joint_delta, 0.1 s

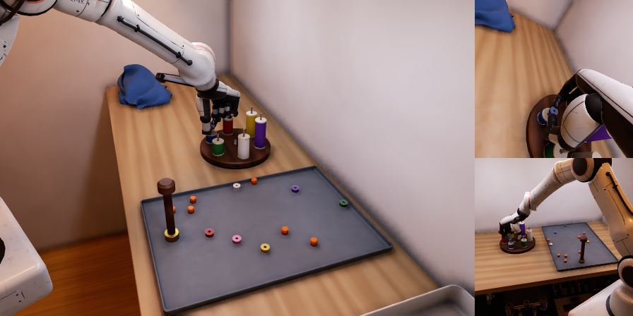R joints -3 36 91 37 26 -68, 763 123 63, 3 2 -100, 88 48 3, 5, tips 25 48 154, 25 85 156, 9 64 89, -15 60 80, -31 60 73. Torso joints 521. Base. Camera 112 -676 603, 58 62 -53, 73 -68 1

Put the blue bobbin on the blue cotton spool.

R500504502512495490495t500504499i501495498m500500500r500500500l501500500 B500500500
